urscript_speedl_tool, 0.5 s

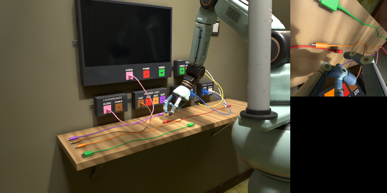R 124 322 1050, -52 82 -24, -75 -57 -33, 33, tips 0 28 102, 20 11 146, -20 11 146. Base. Camera 1171, 0 22 98, 100 1 0

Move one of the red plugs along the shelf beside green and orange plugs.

speedl(in_tool([0.001, -0.005, 0.015, 0.00, 0.01, -0.02]), a=5)
rq_move(196)
set_thumb([0.000, 0.000, 0.000])
set_index([0.000, 0.000, 0.000])
set_middle([0.000, 0.000, 0.000])
set_base([0.000, 0.000, 0.000])
